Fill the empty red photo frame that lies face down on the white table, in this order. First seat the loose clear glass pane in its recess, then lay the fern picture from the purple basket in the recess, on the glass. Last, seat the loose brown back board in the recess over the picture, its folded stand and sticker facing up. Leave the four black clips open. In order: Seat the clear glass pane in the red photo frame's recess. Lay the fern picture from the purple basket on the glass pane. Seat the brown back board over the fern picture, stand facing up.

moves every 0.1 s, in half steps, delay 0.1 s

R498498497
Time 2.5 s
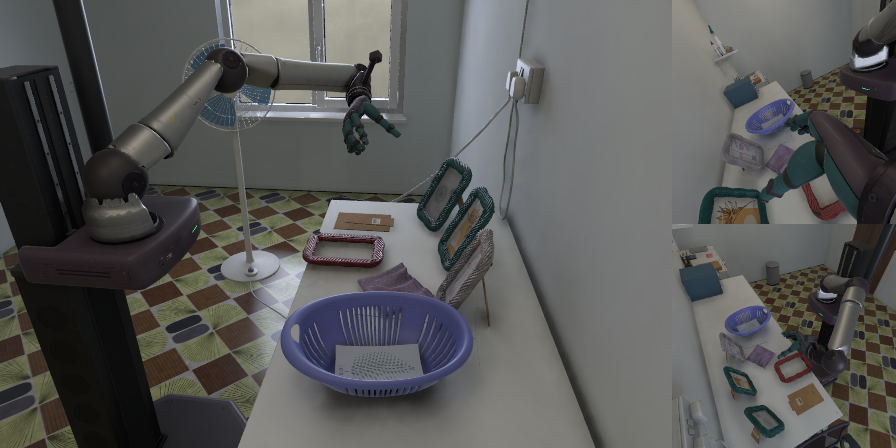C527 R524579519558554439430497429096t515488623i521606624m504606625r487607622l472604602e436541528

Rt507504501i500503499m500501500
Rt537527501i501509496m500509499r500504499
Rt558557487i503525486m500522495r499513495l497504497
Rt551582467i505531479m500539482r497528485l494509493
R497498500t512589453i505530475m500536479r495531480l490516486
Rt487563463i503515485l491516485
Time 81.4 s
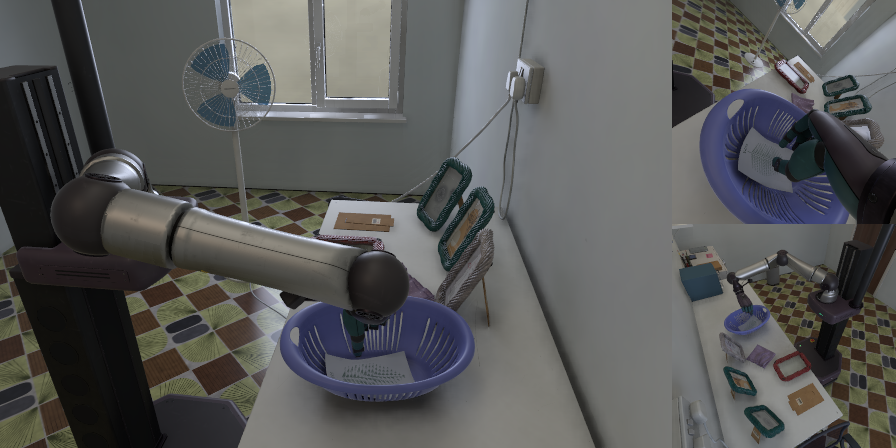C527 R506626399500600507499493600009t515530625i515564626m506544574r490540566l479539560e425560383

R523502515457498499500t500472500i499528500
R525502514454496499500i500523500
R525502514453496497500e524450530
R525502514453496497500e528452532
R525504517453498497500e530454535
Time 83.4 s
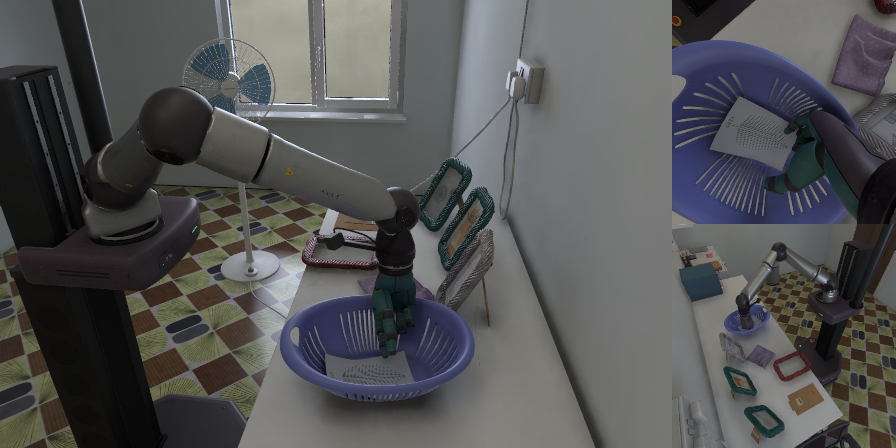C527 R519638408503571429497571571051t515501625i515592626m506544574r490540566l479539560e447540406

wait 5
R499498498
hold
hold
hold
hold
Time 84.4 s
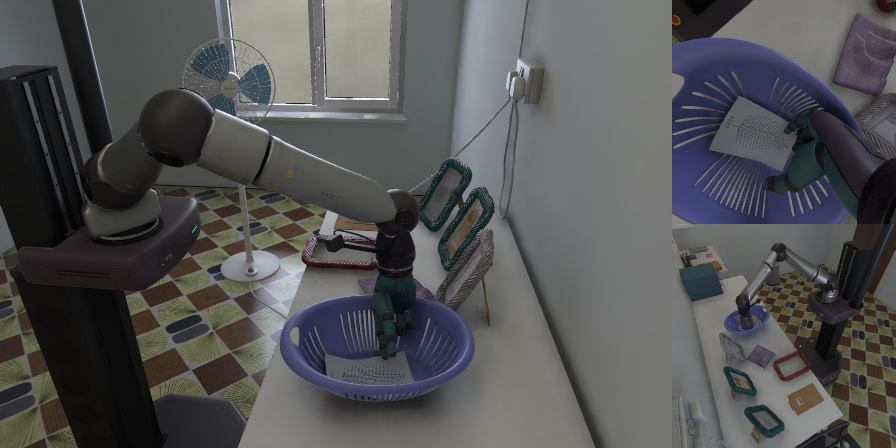C527 R519638407503571429497571571051t515501625i515592626m506544574r490540566l479539560e447540406

R498500501
R498502501
R498504501
R498506501
R498506501
R498506501
R497506500500498500500
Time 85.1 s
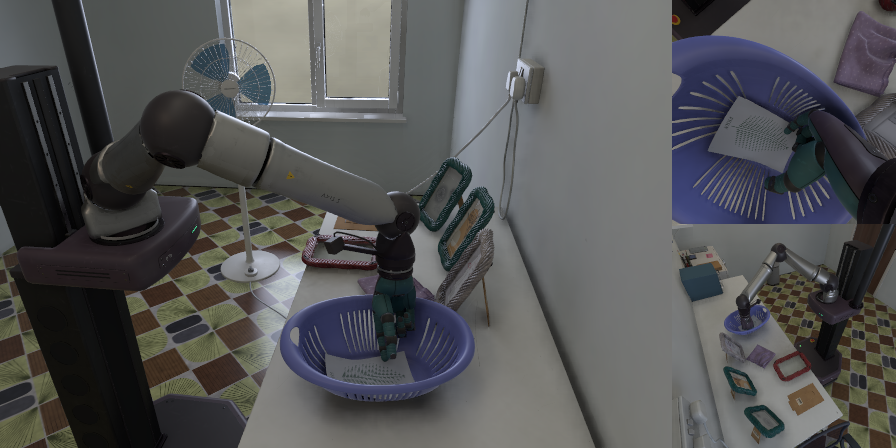C527 R519639407503571429497571571051t515501625i515592626m506544574r490540566l479539560e447541406

R497506500
R497506500
R498506501
R498506501
hold
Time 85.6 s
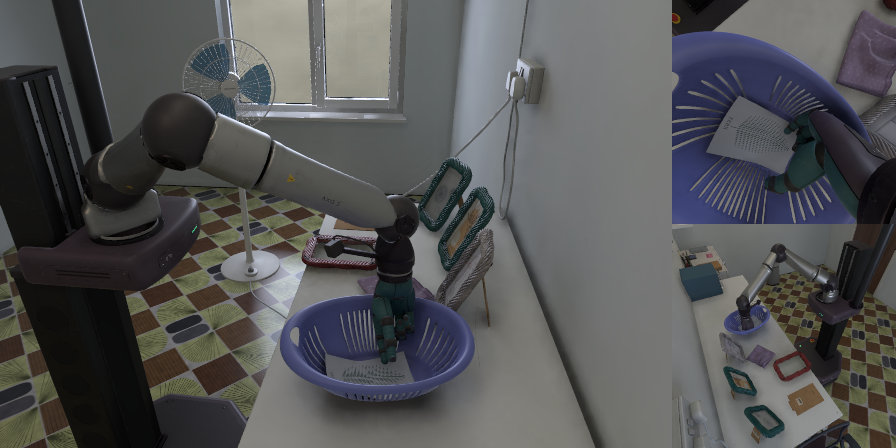C527 R519641407504571429496571571051t515501625i515592626m506544574r490540566l479539560e448541405

R498504501
R497502500
hold
R497498500i499502499
Ri499503499
hold
Ri500503500
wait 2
R499500496
R499500491499502498500
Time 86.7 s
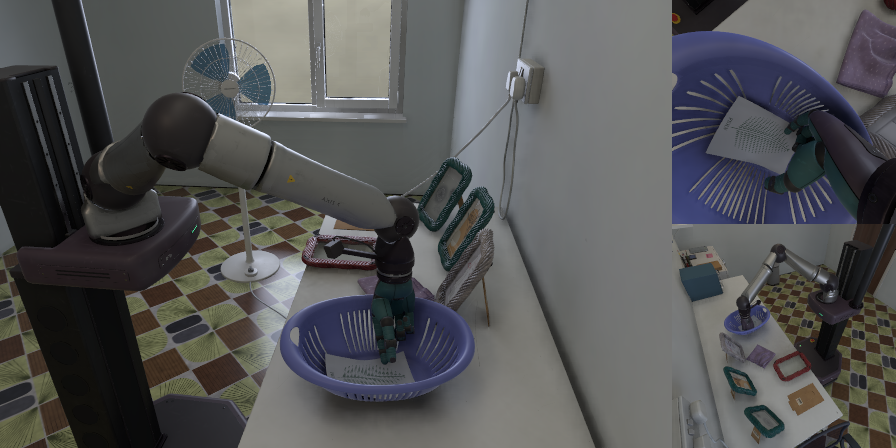C527 R519641407504571429496571571051t515501625i515592625m506544574r490540566l479539560e448541405

R498500484
R497500480
R496500478i500503500
R496500478
R496502478
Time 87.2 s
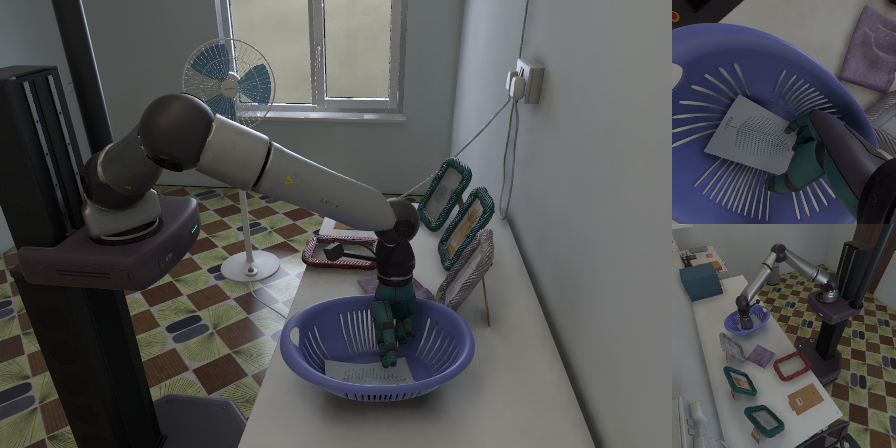C527 R519641404504571429497571571052t515501625i515593626m506544574r490540566l479539560e447541405

R495502476i500502499
R495502476
R495502476i501502499
R498500477
R497500480i501501500
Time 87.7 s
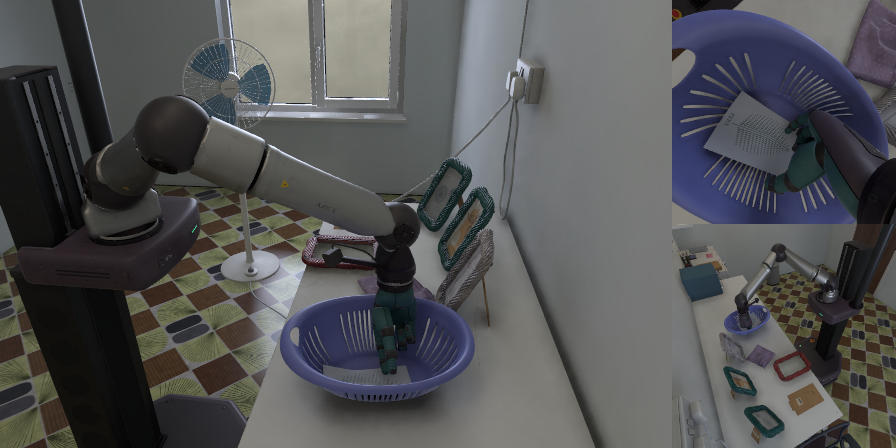C527 R519641400504571429497571571052t515501625i515593625m506544574r490540566l479539560e446542403

R498500484i500501500
hold
hold
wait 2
R497500492i500501501
R498500487
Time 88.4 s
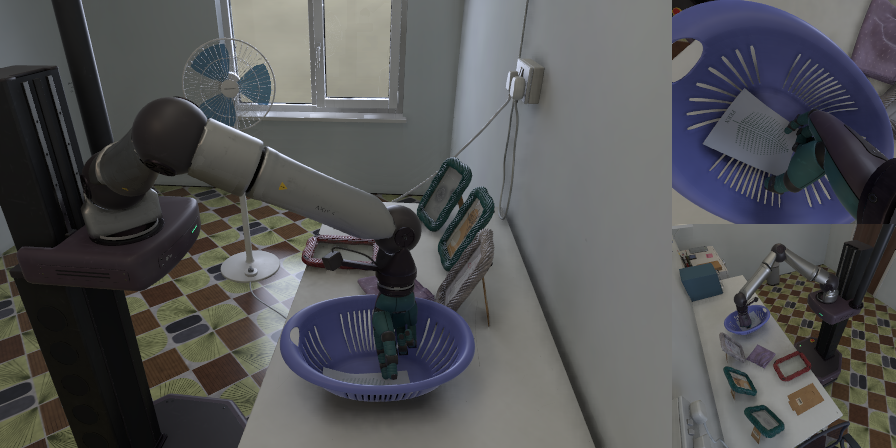C527 R519641398503571429497571571052t515501625i515593625m506544574r490540566l479539560e445542403

R499498481
R499496478
R500492483
R499486488i500501499
R498476494
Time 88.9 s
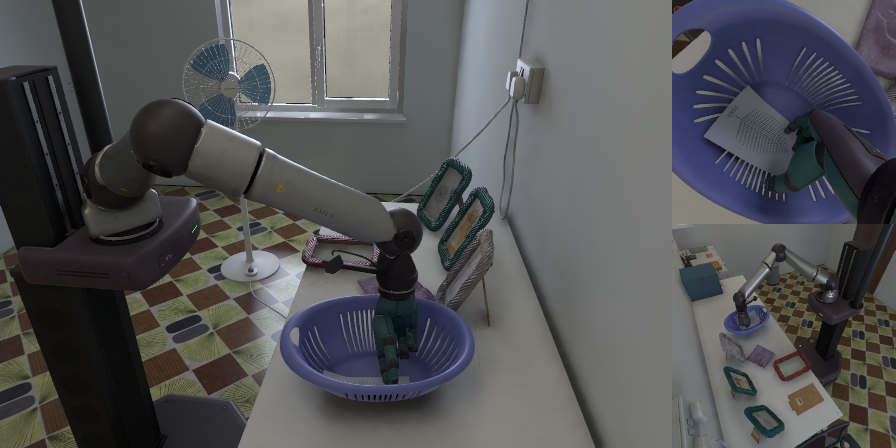C527 R519640395503571429497571571052t515501625i515593626m506544574r490540566l479539560e445542402

R499468498i500499500
R499460498i500499500e490486500
R498456501e490486500
R498464501
hold
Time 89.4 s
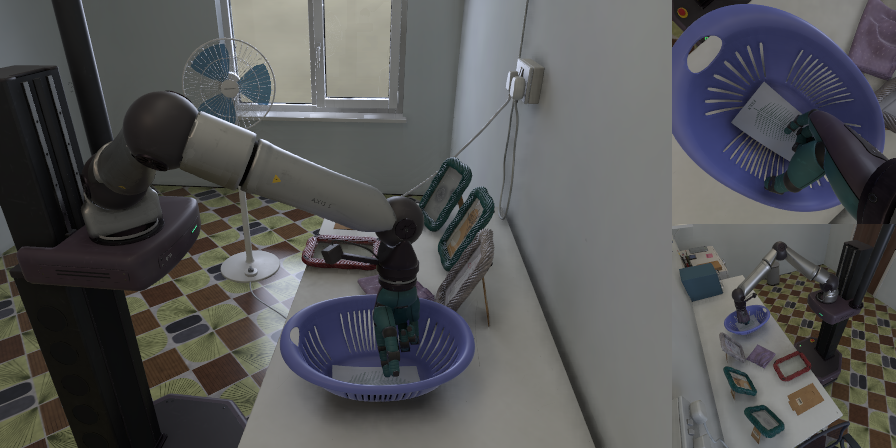C527 R519634394504570429497571570051t515501625i515592625m506544574r490540566l479539560e442539402

hold
hold
hold
Rt498490499i506489501
Rt497484497i505487501
Rt497483496i505487501
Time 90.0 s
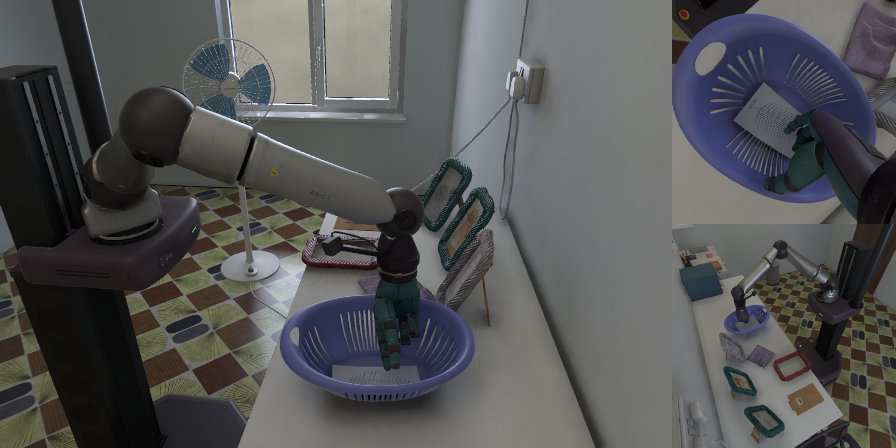C527 R519632394503570429497571570054t514496624i518587626m506544574r490540566l479539560e442539402

Rt498483494i502488499
Rt499487494i501488499
Rt499491496i500490499
hold
hold
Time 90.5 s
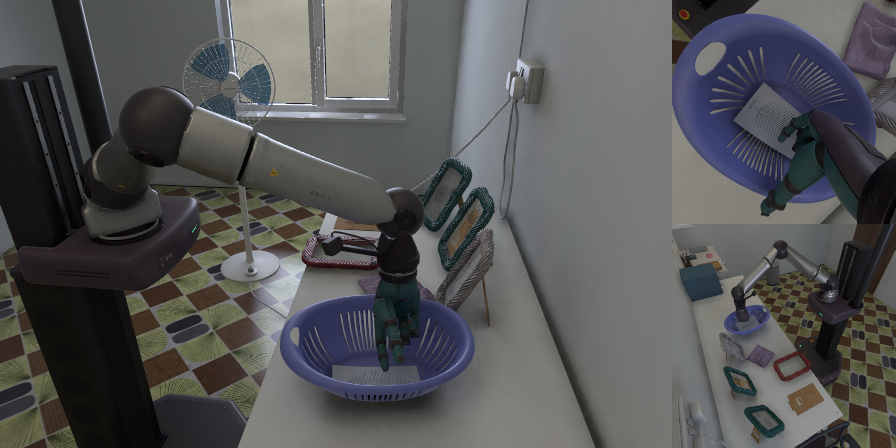C527 R519632394503570429497571570064t511477618i521568625m506544574r490540566l479539560e442539402

hold
R492510506487498499500
R485520511477498499500
R481526514470498500500
R482524513474500499500
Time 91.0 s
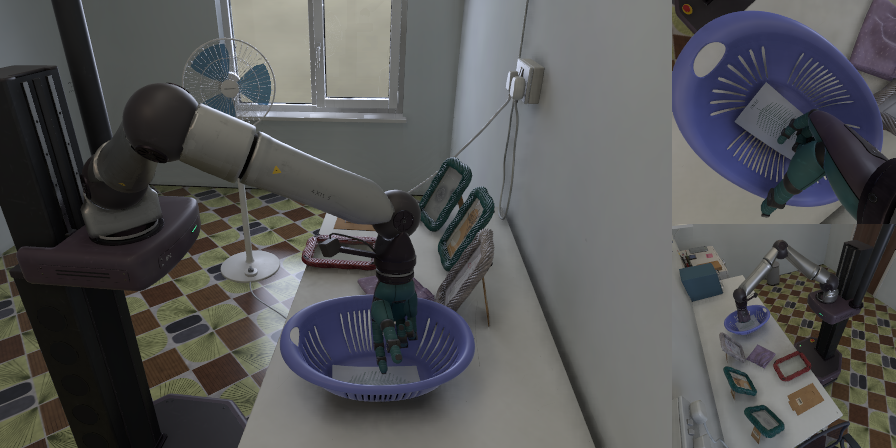C527 R517634395504564423497577563064t511476618i521567625m506544574r490540566l479539560e444537405

R489522505482500499500
R493522500
R497520492
R499518491
R499514488
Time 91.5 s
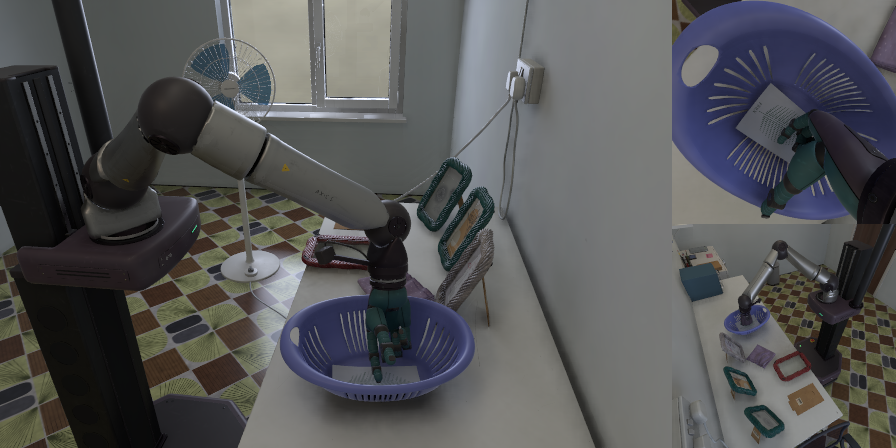C527 R516639395504557418497582557065t511475617i521567625m506544574r490540566l479539560e447537407

R499512486
R498508484
R500506483
R500504483
R500504483
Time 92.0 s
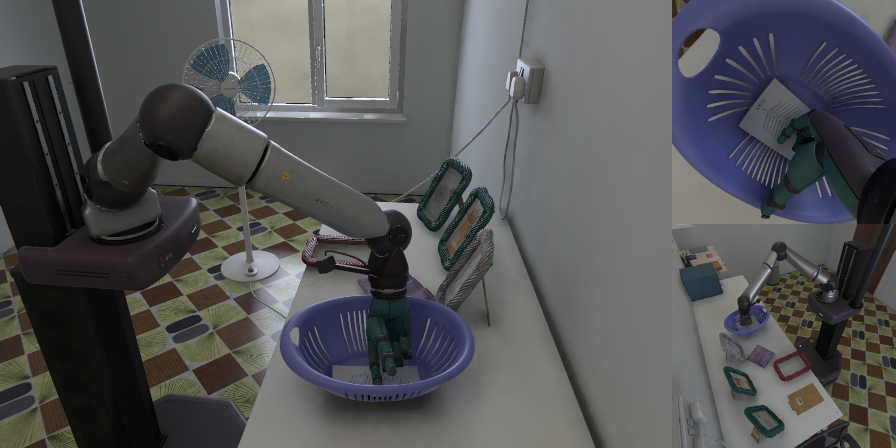C527 R517641392504557418497582557065t511475617i521567625m506544574r490540566l479539560e447539406

R498504484
R499502486
R499500488
R498500494
Ri500501500
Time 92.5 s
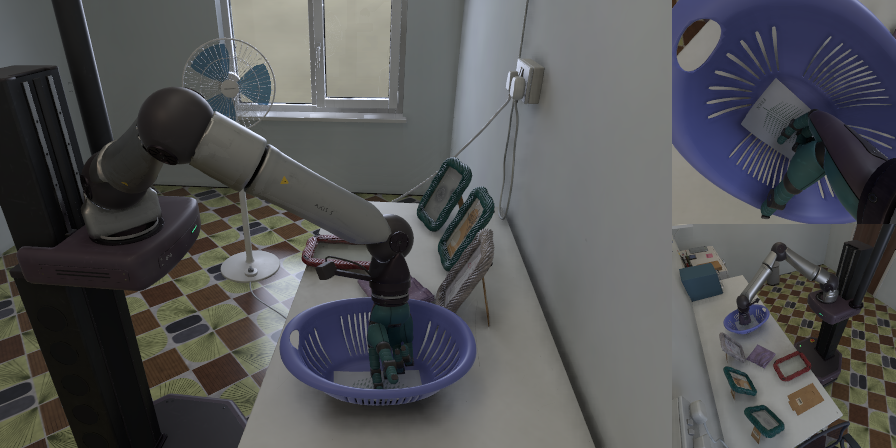C527 R517641389504557418497582557065t511475617i521567625m506544574r490540566l479539560e447540405

hold
hold
R500498500490500500500
R500500497480500500500e519500519
R501500494477500499500
R500500493483500497500
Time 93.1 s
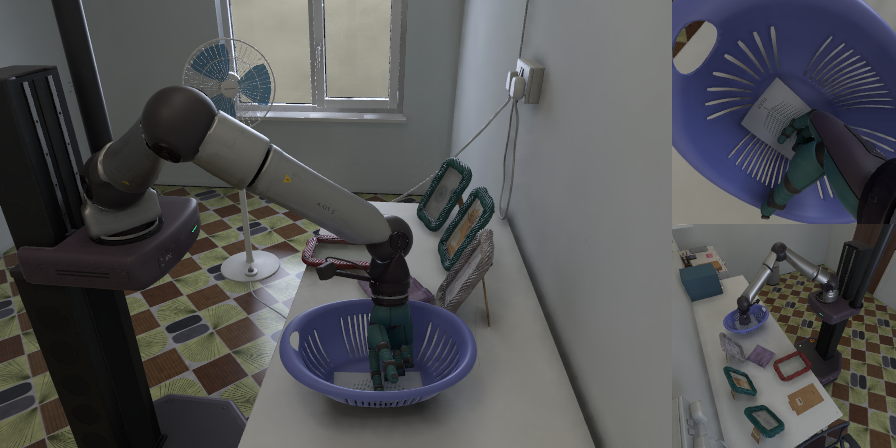C527 R517641388504551414497586551065t511475617i521567625m506544574r490540566l479539560e449539408

R499494491
R499488491500500500500
R499484491506500501500
R500484490508500501500
R499484488507500500500
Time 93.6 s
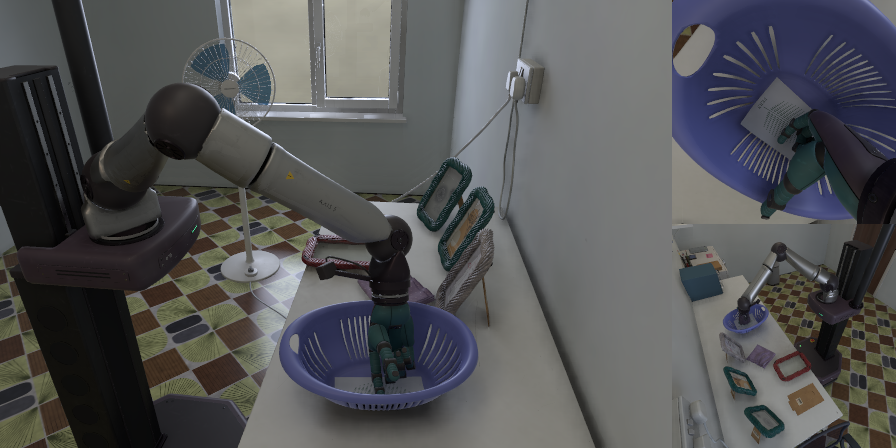C527 R517639387504550413497587550066t511475617i521567625m506544574r490540566l479539560e448539407

R499484488507500500500
R500482490507500500500
R499482491507500500500
R499484491507500500500
R499486491507500500500
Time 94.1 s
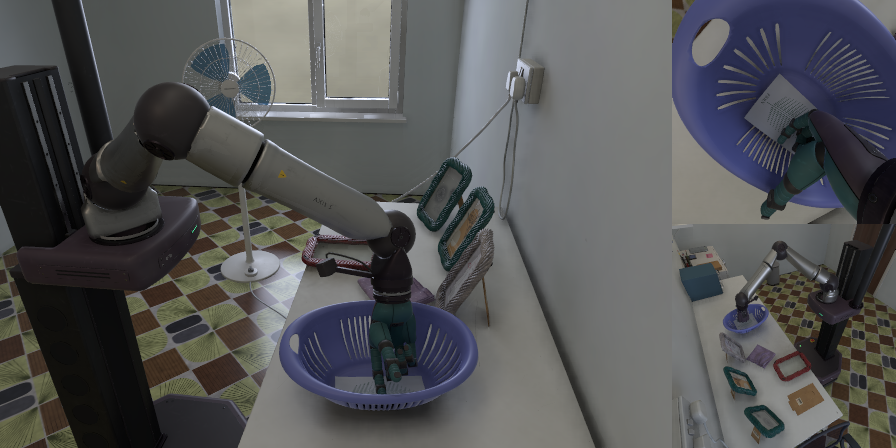C527 R517637384504554416497584554066t511475617i521567625m506544574r490540566l479539560e445538405

R498488494
hold
hold
hold
hold
R499480506504500502500t504522507i496529500
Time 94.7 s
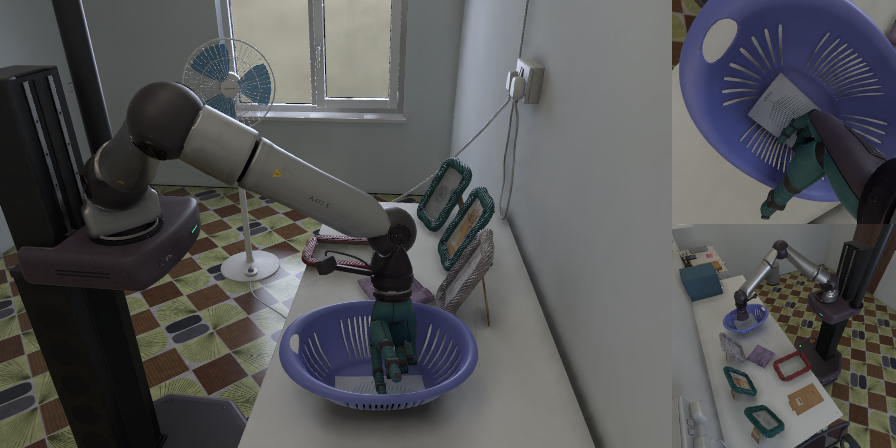C527 R517635384505556417497583556066t511474617i521567625m506544574r490540566l479539560e444538405

R498462514511502502500
R496456522521502502500t503520505i495523499
R494466526530502500500i496507499
R492484530538500502500t500503501
R492496530541500502500i499500500e475528462
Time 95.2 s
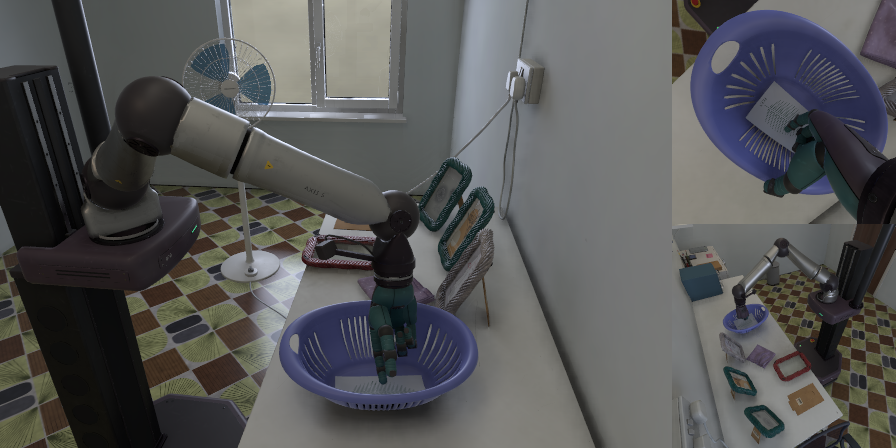C527 R516630388503567426497574567057t515498624i515596625m506544574r490540566l479539560e440536403

R492504530546500501500
R493510525546500501500
R495514516547500503500
R497518512547500503500
R499522508546500501500
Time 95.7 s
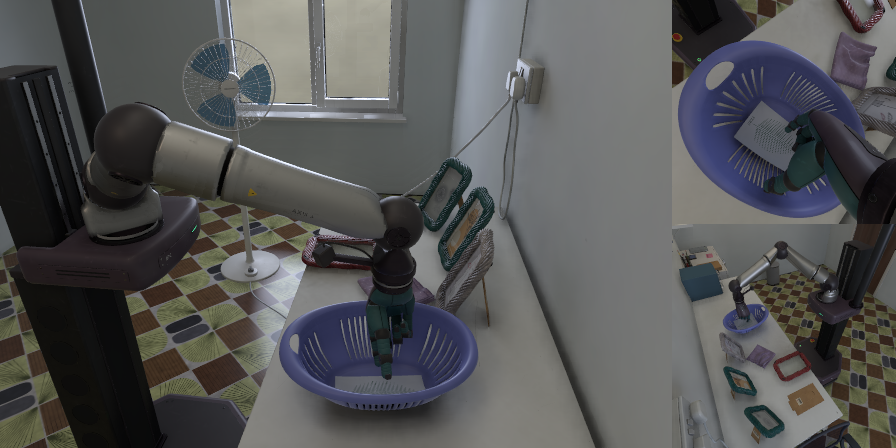C527 R515633394502587451496549587056t515498625i515596625m506544574r490540566l479539560e436545394

R496522505543500501500
R497516502530500500500
hold
hold
hold
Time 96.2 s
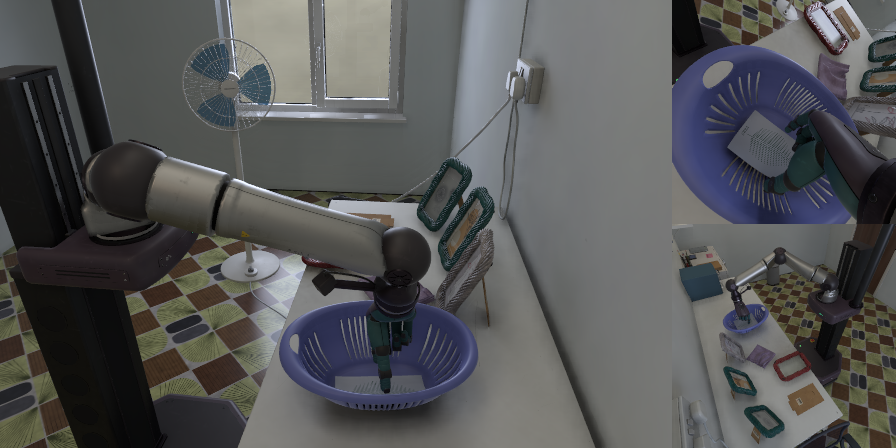C527 R515636395502595469495531595056t515498625i515596625m506544574r490540566l479539560e436553390

R498500501
hold
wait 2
R497504517510500500500
R498512531518500501500
R496518542528500502500
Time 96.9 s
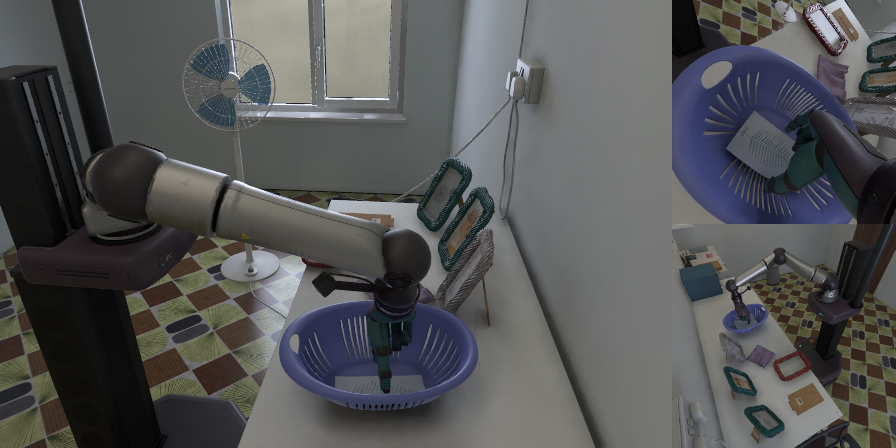C527 R515637397501596473495527596056t515498625i515596625m506544574r490540566l479539560e436554390

R496518545528500502500
R496512542521500502500
R497508540
R495502538e499506498
R497500537
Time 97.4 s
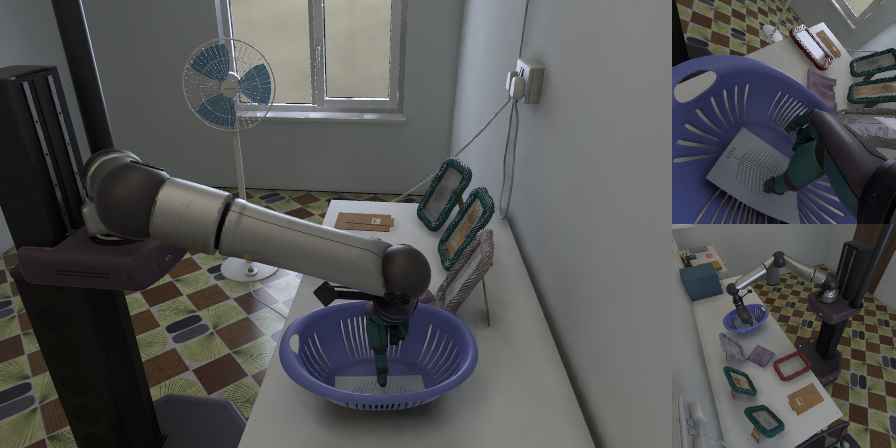C527 R515640405500599486495514599056t515498625i515596625m506544574r490540566l479539560e436559389

R496498535
R496498535
R498500534
R498500531
R499500523
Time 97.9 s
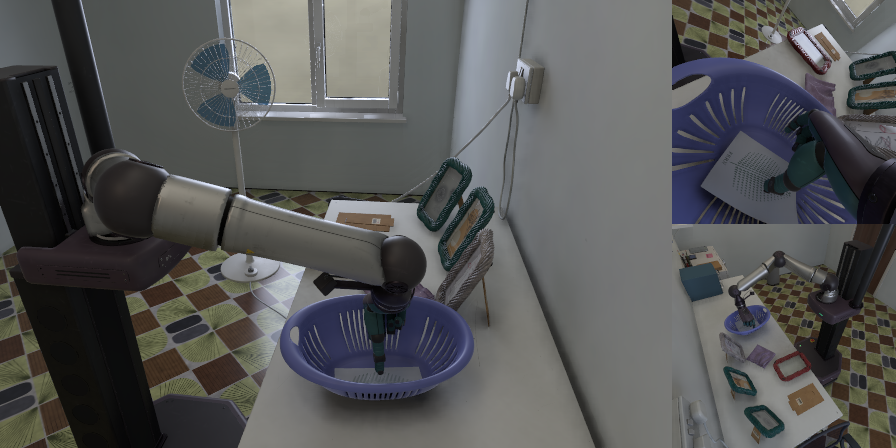C527 R515640412500599486495514599056t515498625i515595625m506544574r490540566l479539560e436558389

R498498514
hold
Ri500501500
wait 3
Rt498487497i506493501
Rt498481495i506487502
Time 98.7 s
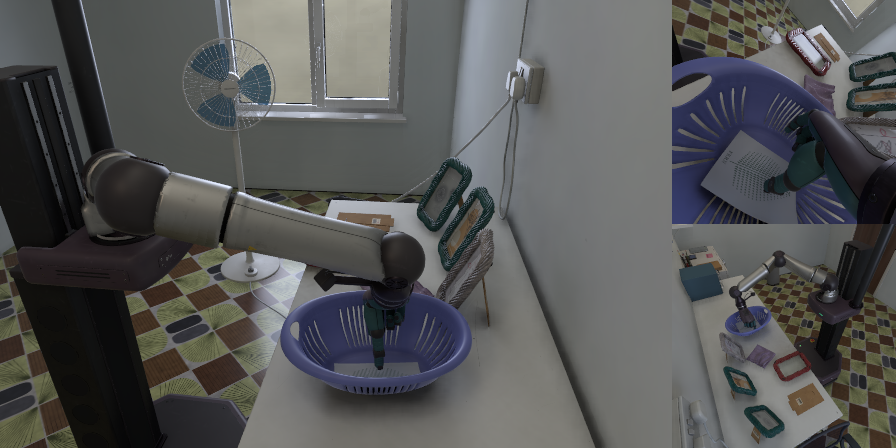C527 R514640414500599486495514599058t514496624i516595626m506544574r490540566l479539560e436558389

Rt498482494i506487501
Rt498486494i502487500
Ri501487499
Ri499488499
Ri499489499
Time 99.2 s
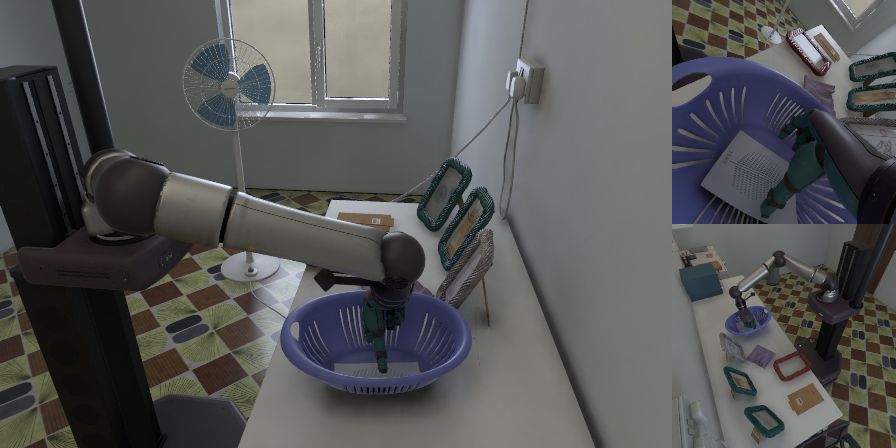C527 R514640414500599486495514599068t511475617i522573626m506544574r490540566l479539560e436558389

Ri499492499
hold
hold
hold
R499498496484500499500
R500496490469500498500
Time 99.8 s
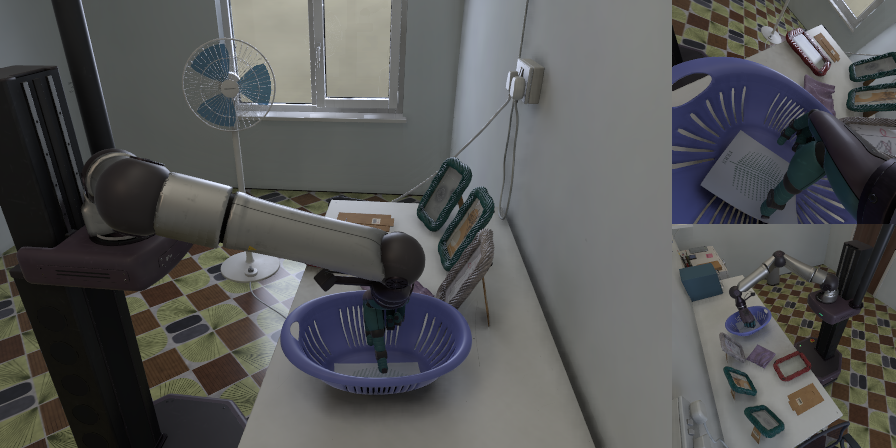C527 R514640414500599486495514599064t511475617i521565625m506544574r490540566l479539560e436557389

R502496486456500497500
R501494484452500495500
R503496483450500496500
R501496482450500496500e521444542
R501496482449500498500e526450546
